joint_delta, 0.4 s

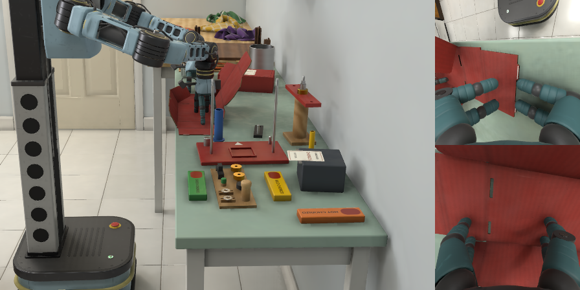R joints 73 34 -91 92 75 -80 -37, 477 -119 14, 1 0 -100, -11 99 0, 112, tips 19 -66 131, 19 67 131, -19 66 131, -19 -66 131. L joints 53 56 -72 96 96 -63 -63, 455 177 3, -2 -50 -87, 3 87 -50, 23, tips 19 19 108, 19 -20 109, -19 -20 109, -19 19 109. Torso joints 655. Base. Camera 327 -2090 644, 9 93 -35, 100 -9 2

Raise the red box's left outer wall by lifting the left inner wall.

R488498493487496514486500t501500500i500504498m500500499r500502501 L479501524487562511454501t500501501i500500500m500500500r500501501 T499 B500500500
